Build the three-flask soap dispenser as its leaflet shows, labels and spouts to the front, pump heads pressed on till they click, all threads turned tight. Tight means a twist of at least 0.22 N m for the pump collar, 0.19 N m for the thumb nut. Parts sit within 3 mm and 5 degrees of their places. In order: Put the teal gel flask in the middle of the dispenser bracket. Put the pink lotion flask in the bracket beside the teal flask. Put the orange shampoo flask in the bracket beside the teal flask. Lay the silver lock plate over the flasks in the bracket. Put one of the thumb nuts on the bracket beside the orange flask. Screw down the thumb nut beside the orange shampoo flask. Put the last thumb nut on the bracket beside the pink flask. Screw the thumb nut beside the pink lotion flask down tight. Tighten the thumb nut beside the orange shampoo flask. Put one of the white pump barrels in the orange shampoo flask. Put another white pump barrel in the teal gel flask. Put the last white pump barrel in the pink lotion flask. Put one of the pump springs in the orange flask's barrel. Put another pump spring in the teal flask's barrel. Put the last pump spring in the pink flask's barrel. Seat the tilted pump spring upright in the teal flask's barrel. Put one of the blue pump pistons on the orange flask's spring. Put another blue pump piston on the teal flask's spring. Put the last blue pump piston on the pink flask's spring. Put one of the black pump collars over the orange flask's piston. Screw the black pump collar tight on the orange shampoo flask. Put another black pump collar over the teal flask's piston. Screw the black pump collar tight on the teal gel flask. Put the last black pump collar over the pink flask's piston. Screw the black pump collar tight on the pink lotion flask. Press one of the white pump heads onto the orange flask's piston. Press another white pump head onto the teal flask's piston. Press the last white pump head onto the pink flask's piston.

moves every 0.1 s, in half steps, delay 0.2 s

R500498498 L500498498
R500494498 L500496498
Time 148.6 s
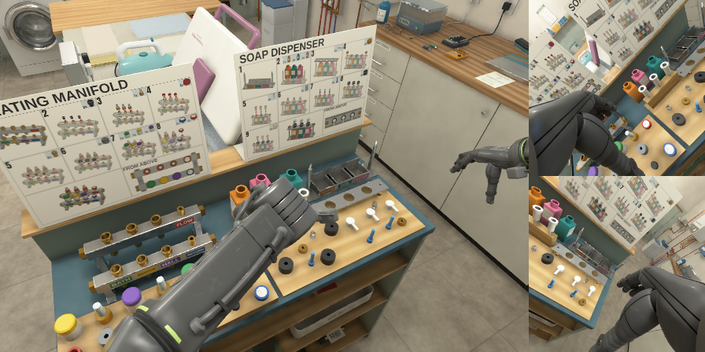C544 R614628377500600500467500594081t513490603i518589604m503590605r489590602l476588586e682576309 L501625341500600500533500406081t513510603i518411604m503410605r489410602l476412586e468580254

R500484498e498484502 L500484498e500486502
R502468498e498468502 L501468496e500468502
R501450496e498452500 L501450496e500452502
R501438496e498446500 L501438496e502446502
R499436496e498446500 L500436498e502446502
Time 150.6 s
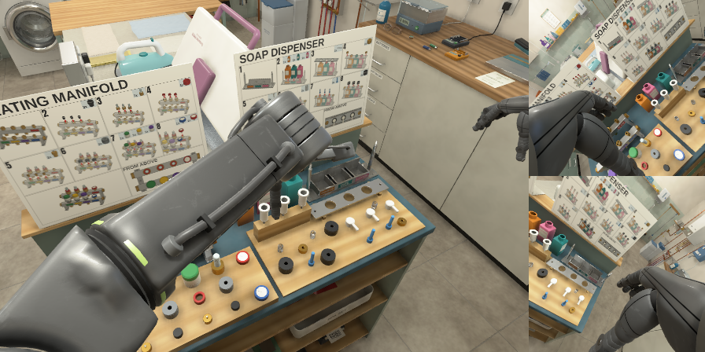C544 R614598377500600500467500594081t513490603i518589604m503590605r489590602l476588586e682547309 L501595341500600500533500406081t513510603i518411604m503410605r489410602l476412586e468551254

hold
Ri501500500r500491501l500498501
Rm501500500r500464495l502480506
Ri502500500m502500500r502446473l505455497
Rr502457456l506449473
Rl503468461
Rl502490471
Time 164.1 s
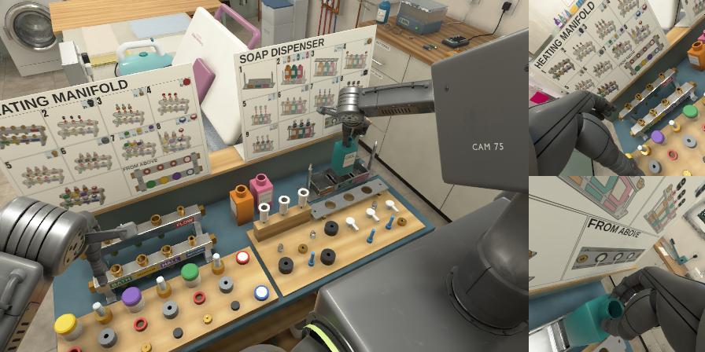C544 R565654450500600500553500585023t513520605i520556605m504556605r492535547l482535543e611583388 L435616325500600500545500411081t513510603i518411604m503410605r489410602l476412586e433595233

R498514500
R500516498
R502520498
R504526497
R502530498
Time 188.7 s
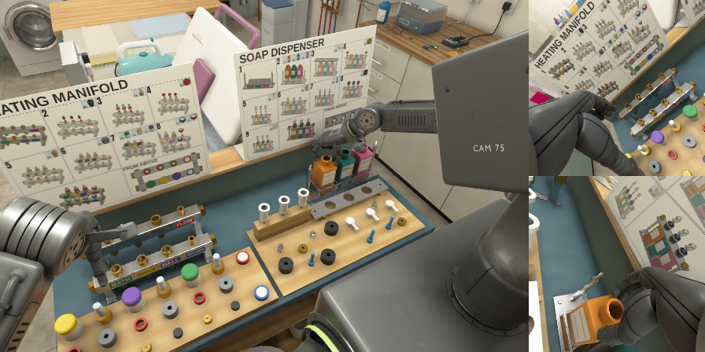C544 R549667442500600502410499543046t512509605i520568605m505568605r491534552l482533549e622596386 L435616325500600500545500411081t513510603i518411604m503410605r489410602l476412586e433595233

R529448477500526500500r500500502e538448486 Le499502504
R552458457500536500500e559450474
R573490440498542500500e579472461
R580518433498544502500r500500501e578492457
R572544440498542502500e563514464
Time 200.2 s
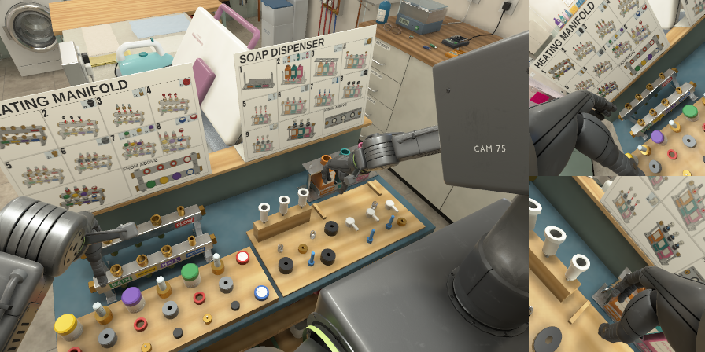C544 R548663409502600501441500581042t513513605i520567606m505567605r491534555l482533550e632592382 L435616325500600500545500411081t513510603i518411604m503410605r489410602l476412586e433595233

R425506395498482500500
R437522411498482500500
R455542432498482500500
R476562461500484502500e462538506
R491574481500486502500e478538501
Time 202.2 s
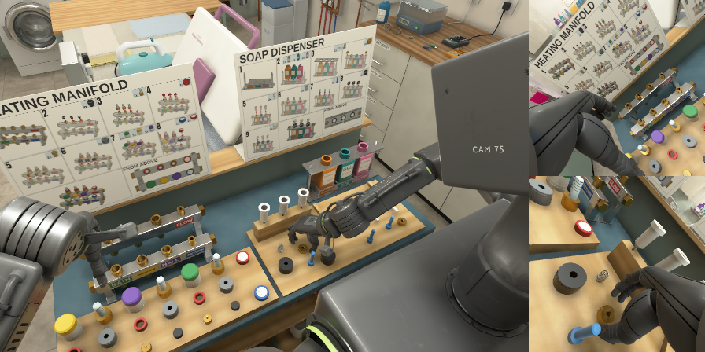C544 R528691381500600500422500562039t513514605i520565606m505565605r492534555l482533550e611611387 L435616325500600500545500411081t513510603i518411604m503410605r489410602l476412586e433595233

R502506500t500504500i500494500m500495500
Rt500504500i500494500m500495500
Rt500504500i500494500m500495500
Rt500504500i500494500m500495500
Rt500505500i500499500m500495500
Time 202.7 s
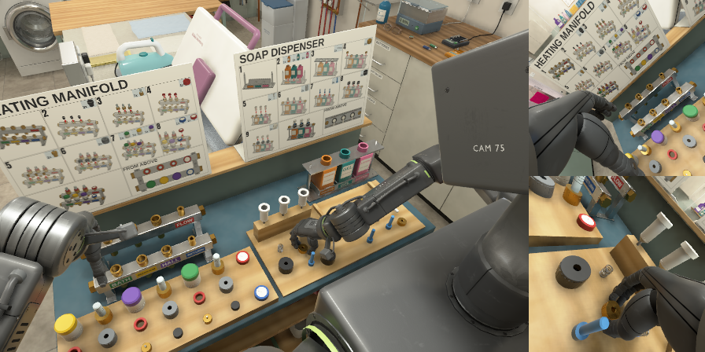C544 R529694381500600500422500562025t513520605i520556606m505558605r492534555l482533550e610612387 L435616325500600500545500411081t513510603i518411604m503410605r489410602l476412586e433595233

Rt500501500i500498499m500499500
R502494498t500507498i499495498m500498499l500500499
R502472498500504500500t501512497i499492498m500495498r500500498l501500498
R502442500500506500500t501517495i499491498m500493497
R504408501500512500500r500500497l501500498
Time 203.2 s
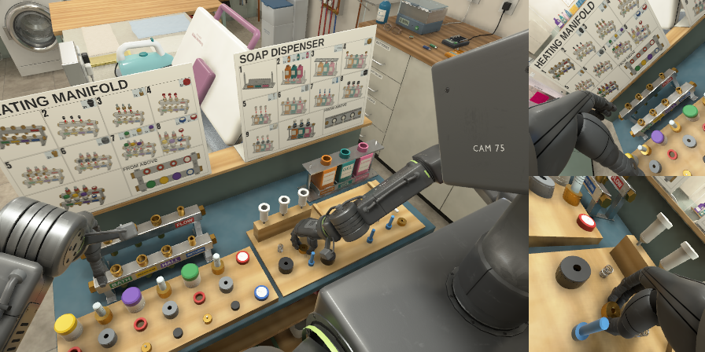C544 R529693381500600500421500562020t513521605i520554605m505555605r492534555l482533550e610611387 L435616325500600500545500411081t513510603i518411604m503410605r489410602l476412586e433595233

R505384507500516500500i499491497m500493497l501500498e516432510
R506374527500520500500r500500498
R510380553500522500500t502516495i498491497m499492497r500500498l500500498
R513404585500522500500
R517430609500522500500r500500498l500500498e528450496
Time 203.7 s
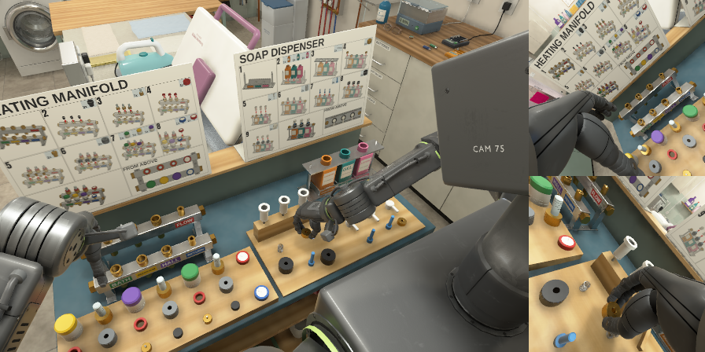C544 R529674383500600500428500569018t512523604i521552605m506554605r492534552l483533547e613601388 L435616325500600500545500411081t513510603i518411604m503410605r489410602l476412586e433595233

R520452626500520500500e519460495 Le498494500
R521464632500520500500r500500498l500501498
R523472634500520500500
R523474632502520500500
R522484624502520500500r500501499l500501499
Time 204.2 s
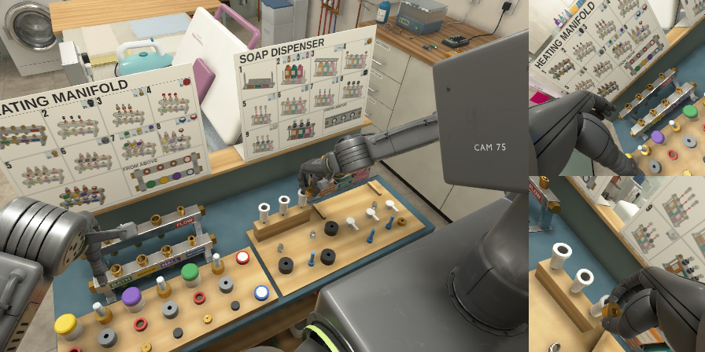C544 R533659409500600499441500581017t513523604i520552605m505554605r492533549l482533544e619590387 L435616325500600500545500411081t513510603i518411604m503410605r489410602l476412586e433594233

R519498610502518500500e479498505
R515520581502516500500
R510532551502514500500
R506528523r499501499
hold
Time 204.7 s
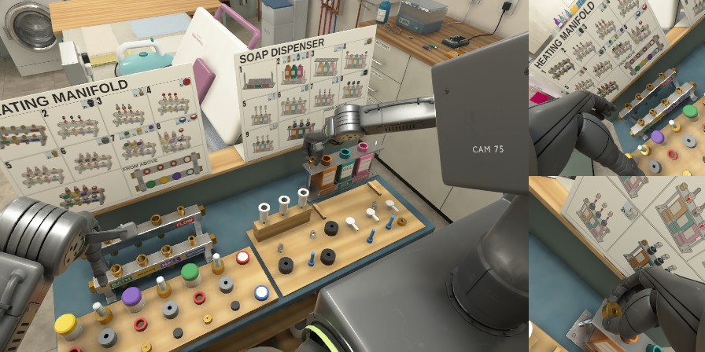C544 R537657432500600499452501587017t513523604i520552605m505554605r492534548l482535543e616589388 L435616325500600500545500411081t513510603i518411604m503410605r489410602l476412586e433595233

Rt502513497i499492498m500494498
R502500498t502511497i499494498m500495498r500501499
Ri499493498
hold
R500500498502500502500
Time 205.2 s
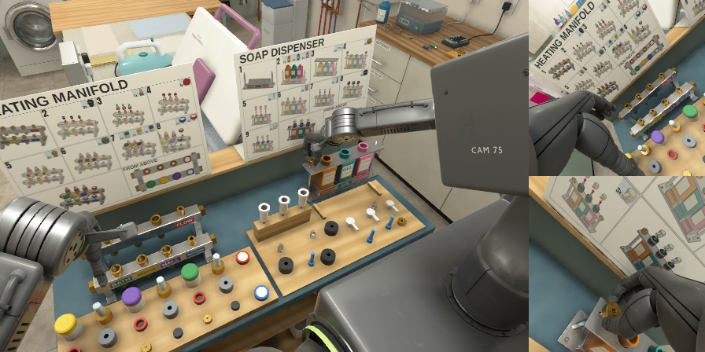C544 R537661435500600500455500589018t513523604i521552606m505554605r491535547l482535543e614591388 L435616325500600500545500411081t513510603i518411604m503410605r489410602l476412586e433595233

R498500498503500504500
R498502498
R500504498
R502508498
R502512500
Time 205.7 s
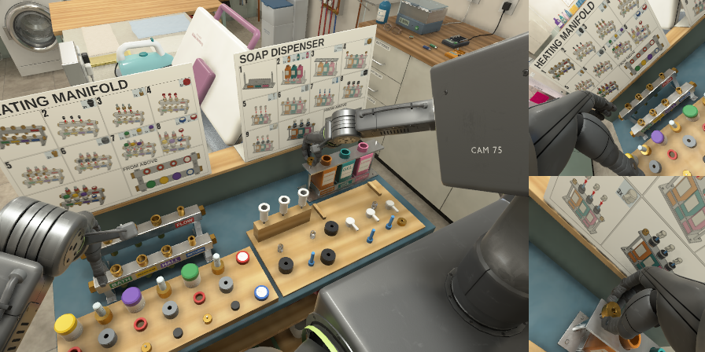C544 R536661435499600501455499589018t513522604i521552606m505554605r491536547l482535543e614592388 L435616325500600500545500411081t513510603i518411604m503410605r489410602l476412586e433595233

R502514500
R502516498
R502512498
R502508498
hold
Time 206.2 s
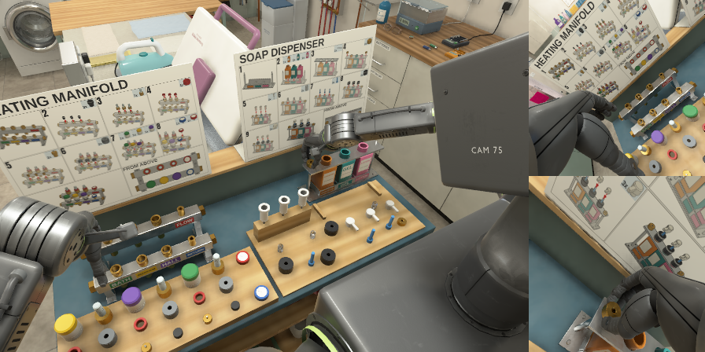C544 R536664435499600501455499589018t513522604i521552606m505554605r491536547l482535543e614593388 L435616325500600500545500411081t513510603i518411604m503410605r489410602l476412586e433595233

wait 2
Rt500506499i499497499m500497499
Rt500499500i500499500m500499500
Ri500501500m500501500
Rt500499500i500502500m500502500
Rt500498500i500502500m500502500
Rt500497500i500503500m500503500
Rt500495500i500508500m500505500r500500502l500500502
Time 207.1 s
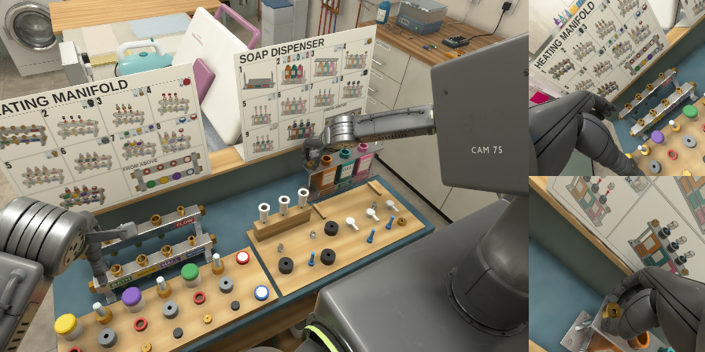C544 R536665435499600501455499589022t513521605i521554606m505556605r491536547l482535543e614594388 L435616325500600500545500411081t513510603i518411604m503410605r489410602l476412586e433595233

Rt500497500r500499503l500499503
Rt500499500i499505500m501503500r500498506l501498503
Rr500500504l501499504
R494500491r500500503l500500503
R478500477498500498500r500500502l500500503
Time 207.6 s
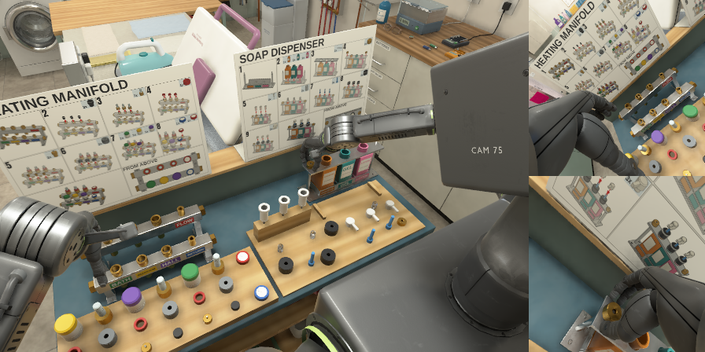C544 R536665435499600501455499589032t513517605i520562606m505561605r492534551l482533546e614594388 L435616325500600500545500411081t513510603i518411604m503410605r489410602l476412586e433595233

R480502465
R498500462r500500502
R520500475e518492497
R534500495r500500501
R538500510
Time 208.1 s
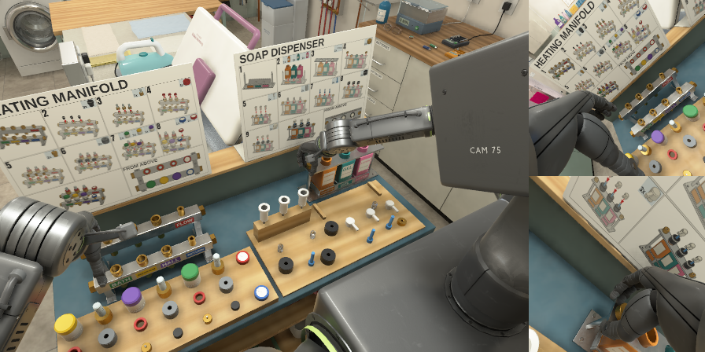C544 R534666430500600500455500589033t513517605i520562606m506563606r492534554l482533550e613594389 L435616325500600500545500411081t513510603i518411604m503410605r489410602l476412586e433595233

R543500517m498493499
R548502519m497489498
R548502519m497485497
R527502518i498492499m498485497
R489500522i497487499m499495499
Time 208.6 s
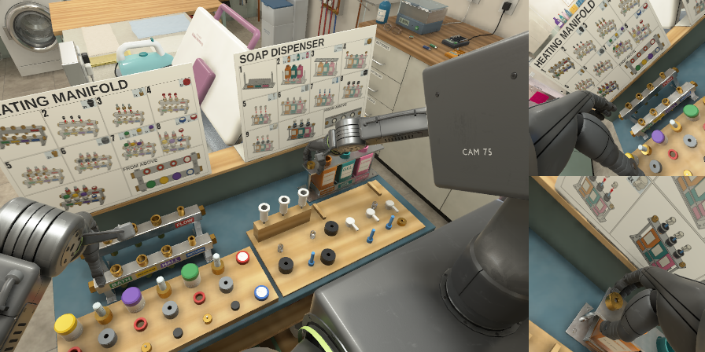C544 R541666433499600500454500589037t513517605i522572606m505562605r492534555l482533550e619593387 L435616325500600500545500411081t513510603i518411604m503410605r489410602l476412586e433595233

R453498509i498488498m500502501
R435498484i499492498m501505501
R449500461
R487500456i500499500e498496500
R520498471i501504501
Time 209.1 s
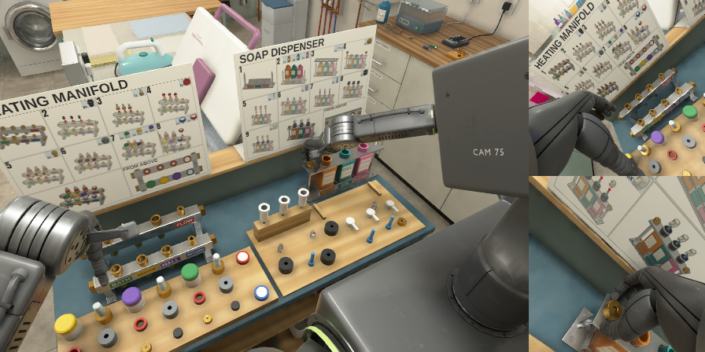C544 R535666434500600500455500589029t513517605i519557604m505560605r492534555l482533550e614594388 L435616325500600500545500411081t513510603i518411604m503410605r489410602l476412586e433595233

R536498494
R538500512i501504501
R544502519m498492499
R546502521m497488498
R547502517m497485497
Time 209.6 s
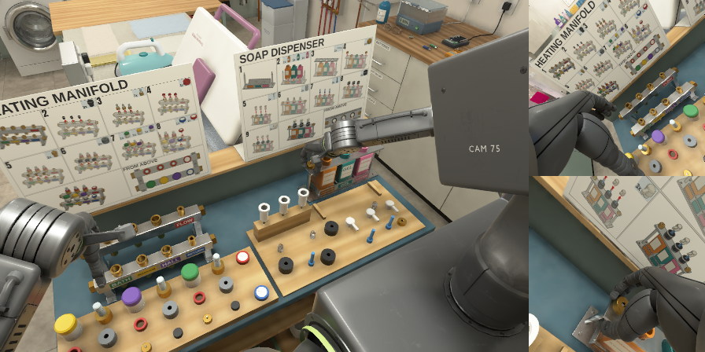C544 R537665431499600500454499589037t513517605i520561605m508572607r492534555l482533550e615593388 L435616325500600500545500411081t513510603i518411604m503410605r489410602l476412586e434595232

R527500516i497492499m498486497
R489500520i497488499m499495499
R453500509i498488499m500503501
R435500484i499491499e445500513
R452500463m501504501e465498508 Le501504504
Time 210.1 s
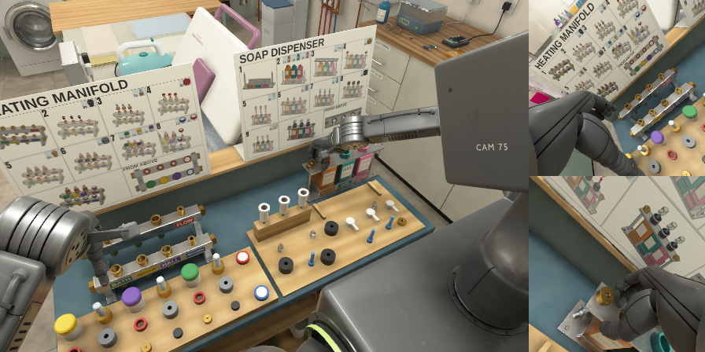C544 R540666435499600500455500589030t513517605i519562605m504557604r492534555l482533550e616594388 L436615325500600500545500410081t513510603i518411604m503410605r489410602l476412586e434595233

R487498457i500499500
R520498471i501504501
R534498495
R538500512
R544502519i500502500m498492499
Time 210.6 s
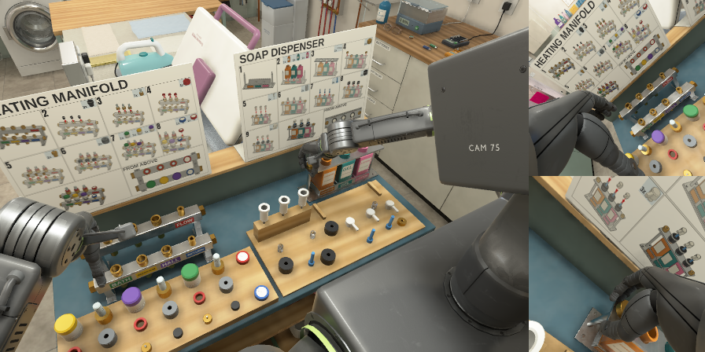C544 R535666429499600500454499589034t513517605i520560605m507568606r492534555l482533550e615593388 L435616325500600500545500411081t513510603i518411604m503410605r489410602l476412586e433595233

R546502521i500501500m497488498
R547502517m497485497
R527500516i498492499m498486497
R489500520i497488499m499496499
R453500509i498488499m500503501e444500515
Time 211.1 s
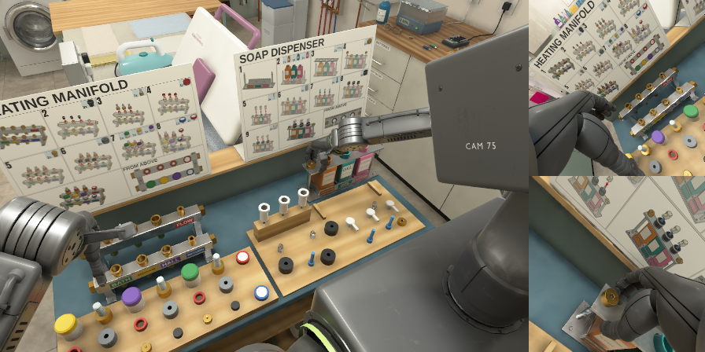C544 R542666434499600500455500589035t513517605i521571606m505559605r492534555l482533550e619593387 L435616325500600500545500411081t513510603i518411604m503410605r489410602l476412586e433595233

R437500484i499491499m501505501e445498513
R452498463
R487498457i500499499
R518498471i501504500
R534500495
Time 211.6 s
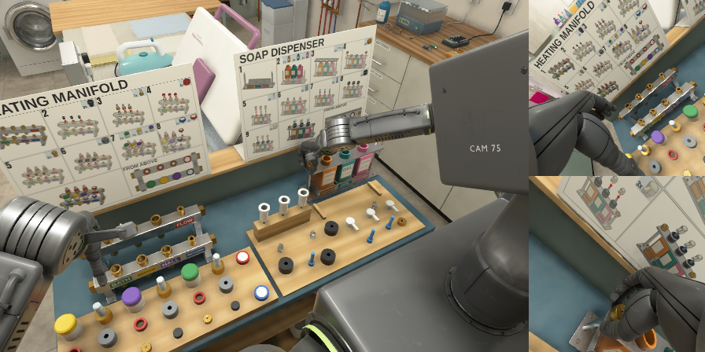C544 R533666432500600500455500589029t513517605i519557605m505561605r492534555l482533550e612593389 L435616325500600500545500411081t513510603i518411604m503410605r489410602l476412586e433595233

R538500512
R544502519i500502501m498493499
R548502521m497488499
R549502517m497485498
R527502518i498492499m498486497
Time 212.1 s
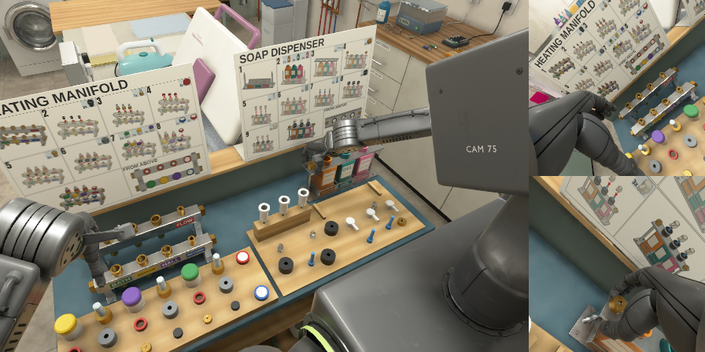C544 R539666432499600500454499589039t513517605i522568606m506569607r492534555l482533550e618593387 L434616325500600500545500411081t513510603i518411604m503410605r489410602l476412586e433595233

R487500520i497488499m499496499
R463500520i498488499m500503501e448498514
R466500514i499492499m501505501
hold
Ri501501500
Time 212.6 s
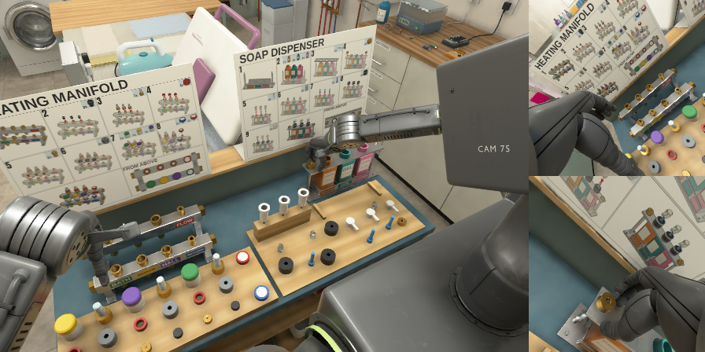C544 R539666436500600500455500589030t513517605i519559605m505559605r492534555l482533550e616593388 L436616325500600500545500410081t513510603i518411604m503410605r489410602l476412586e433595233

Ri501504501
hold
hold
R480498479i500501500
R465498459
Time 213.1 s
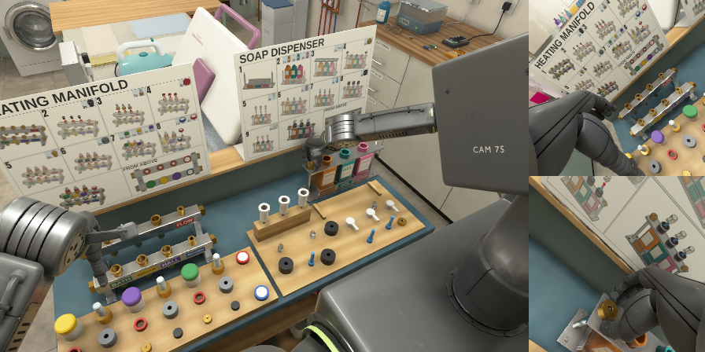C544 R538666437500600500455500589031t513517605i520561606m505562605r492534555l482533550e613593389 L435616325500600500545500411081t513510603i518411604m503410605r489410602l476412586e433596233

R476498451
R504500461
R528500483
R537500504
R541500516m499495499
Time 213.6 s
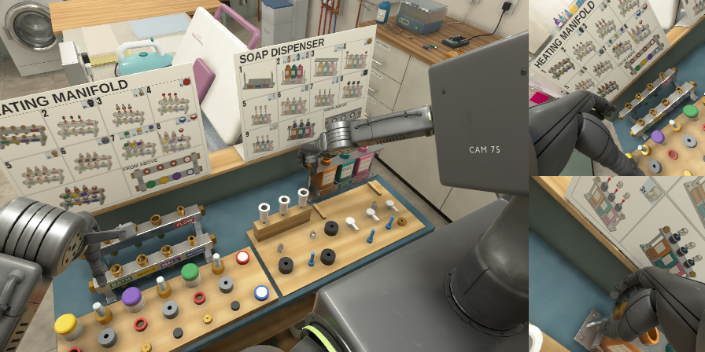C544 R535666429500600500455500589034t513517605i520561606m506566606r492534555l482533550e614593388 L435616325500600500545500411081t513510603i518411604m503410605r489410602l476412586e433596233

R546502521m498491499
R548502519m497487498
R543502517m497485497
R509500519i497490499m498489497e485496504
R468500517i498488499m500499500e450496514
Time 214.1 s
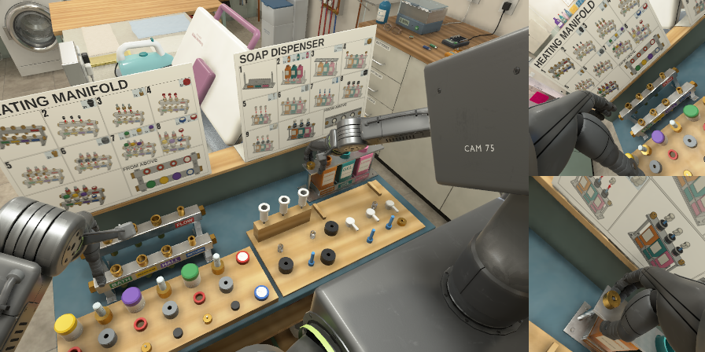C544 R542666434499600500455500589036t513517605i521571606m505560605r492534555l482533550e620593387 L435616325500600500545500411081t513510603i518411604m503410605r489410602l476412586e433596233

R441498497i499491498m501504501
R437498472i500494499
R467498457
R504498461i501502501
R530498483i501504501
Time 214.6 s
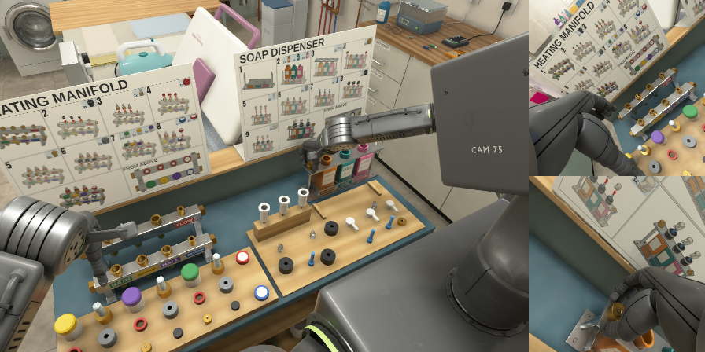C544 R534666433500600500455500589029t513517605i519557604m505561605r492534555l482533550e612593389 L435616325500600500545500411081t513510603i518411604m503410605r489410602l476412586e433596233

R537500504i501504501m500499500
R541502518
R546502521m497491499
R548502519m497487498
R541502516i498496499m497485497
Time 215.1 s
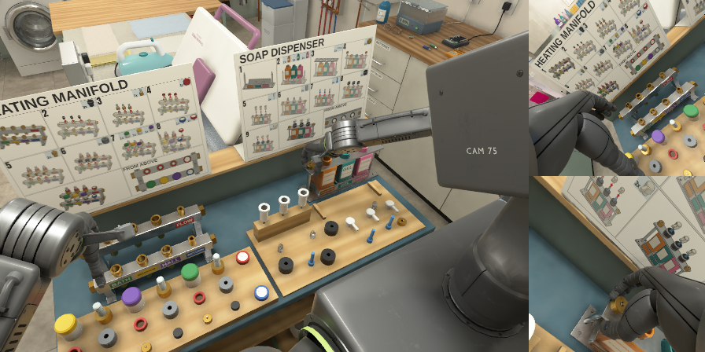C544 R537666431499600500454499589037t513517605i521563606m508572607r492534555l482533550e616593388 L434616325500600500545500411081t513510603i518411604m503410605r489410602l476412586e433596233

R509502519i496490499m499489497e485496504
R469500519i497487499m500499500
R441498497i498489498m501504501
R439500471
R467498457i500496499m500503501
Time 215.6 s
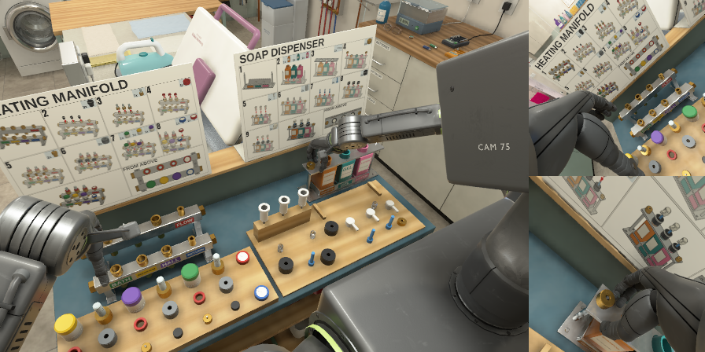C544 R540666436500600500455500589030t513517605i519561605m505557604r492534555l482533550e617593388 L436615325500600500545500410081t513510603i518411604m503410605r489410602l476412586e433595233

R504498461i501502501
R530498483i501504501
R537500504i501504501
R541500518
R546502521m498490498e523496494
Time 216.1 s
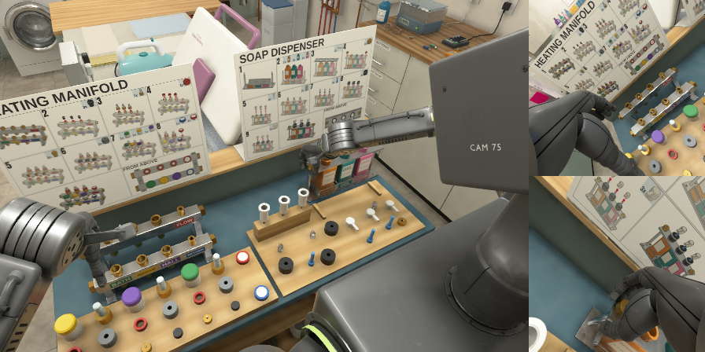C544 R535666429499600500454499589034t513517605i519559605m507568607r492534555l482533550e614593388 L435616325500600500545500411081t513510603i518411604m503410605r489410602l476412586e433595233

R548502521i500501500m497486497e521492495
R543502517m498485497
R509500519i497490499m499489497
R471500519i497487499m500499500
R441498497i499490499m500504501
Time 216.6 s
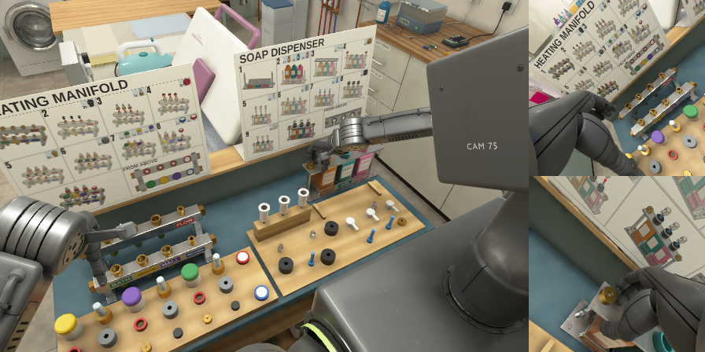C544 R543666434499600500455500589032t513517605i520567606m505557604r492534555l482533550e619592387 L436616325500600500545500410081t513510603i518411604m503410605r489410602l476412586e433595233

R437500472
R465500457
R504498461i500502500
R530498483i500504501
R537498504m500499500e522490497
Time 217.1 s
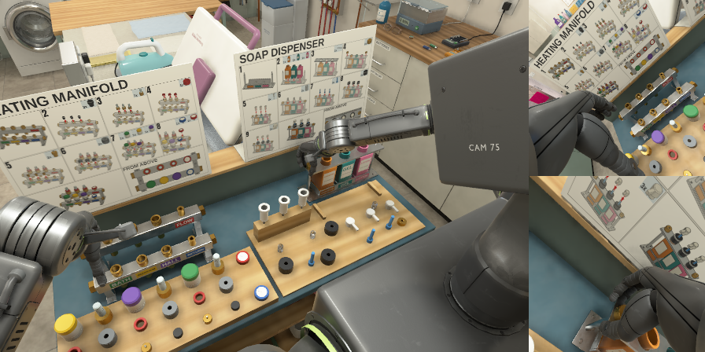C544 R533666431500600500455500589029t513517605i519557605m505561605r492534555l482533550e612594389 L435616325500600500545500411081t513510603i518411604m503410605r489410602l476412586e433595233

R541500518i501502500m499494499e517492495
R546502521m498490499
R548502519m497486498
R543502515i498496500m498485497
R509500519i497490500m499489497
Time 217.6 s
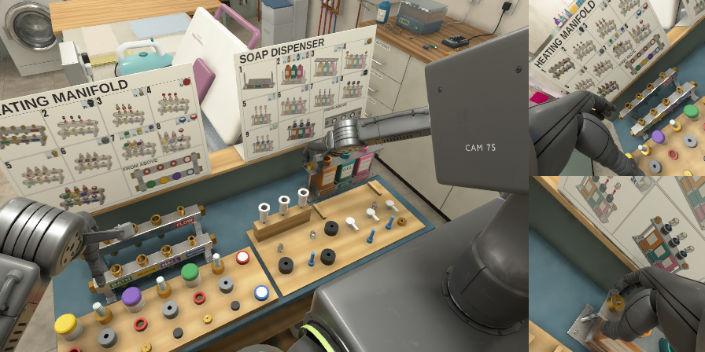C544 R539666432499600500454499589039t513517605i522568606m506569607r492534555l482533550e617592388 L434616325500600500545500411081t513510603i518411604m503410605r489410602l476412586e433595233

R473500522i497487499m501500500
R462500518i498489499m501504501
R473500508m501505501
Ri500498500m500503501
Ri501503500
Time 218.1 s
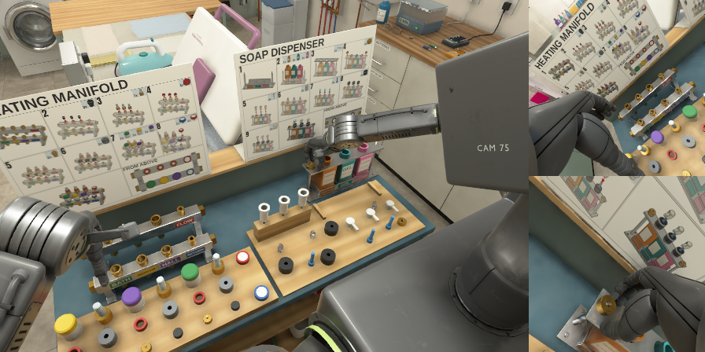C544 R538666437500600500455500589029t513517605i519557605m505560605r492534555l482533550e614593388 L435616325500600500545500411081t513510603i518411604m503410605r489410602l476412586e433595233

Ri501505500
R504498499
hold
hold
R500500500
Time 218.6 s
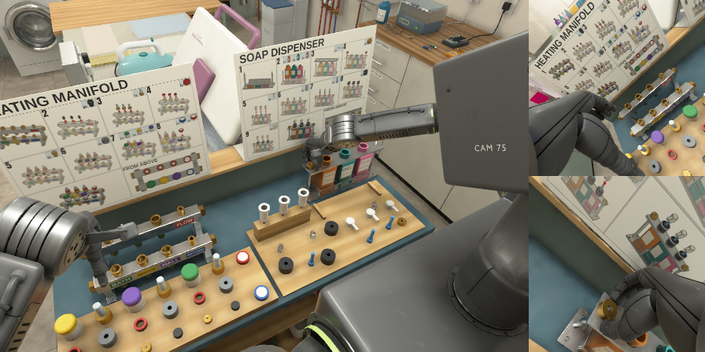C544 R538666437500600500455500589031t513517605i520561605m505561606r492534555l482533550e613593388 L435616325500600500545500411081t513510603i518411604m503410605r489410602l476412586e433595233

R502498500
hold
R504498499
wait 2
R480500479
R465498459
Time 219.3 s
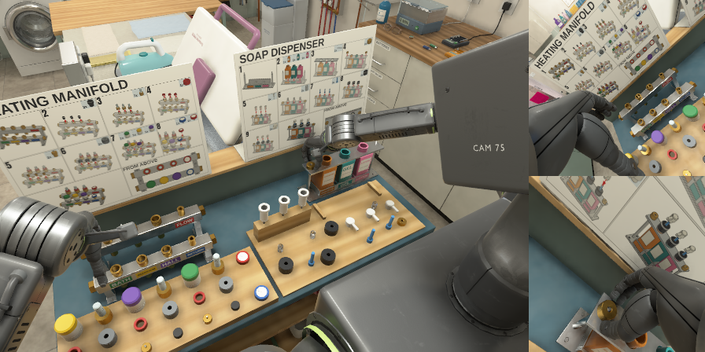C544 R538666437500600500455500589032t513517605i520562605m505561606r492534555l482533550e613593388 L435616325500600500545500411081t513510603i518411604m503410605r489410602l476412586e433595233

R476498451
R504498461e510494498
R528500483
R535500503m500498499
R541502516m499494498
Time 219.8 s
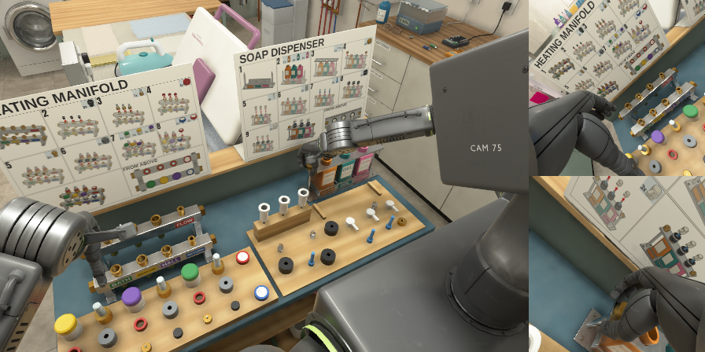C544 R535666430500600500455499589035t513517605i520562605m506567607r492534555l482533550e614593388 L435616325500600500545500411081t513510603i518411604m503410605r489410602l476412586e433595233

R546502519m498490498
R547502517m497486498
R541502516i498495500m498486497
R507500519i498489500m499491498
R469500519i498488499m500501500
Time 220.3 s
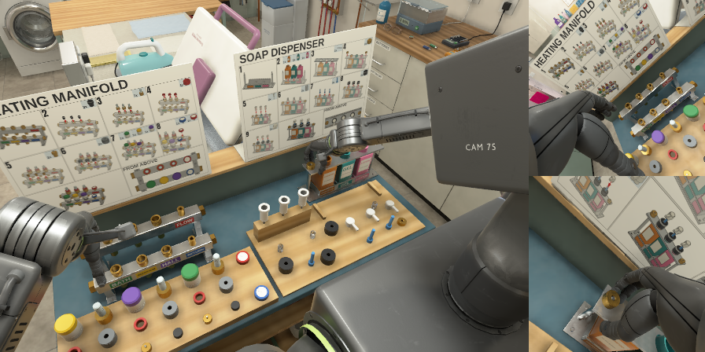C544 R541666433499600500454500589036t513517605i522571605m505561605r492534555l482533550e618593387 L435616325500600500545500411081t513510603i518411604m503410605r489410602l476412586e433595233

R441498497i499491499m501504501e440500516
R436498470m501505501
R467498457
R504498461i501503501
R532498483i501505501
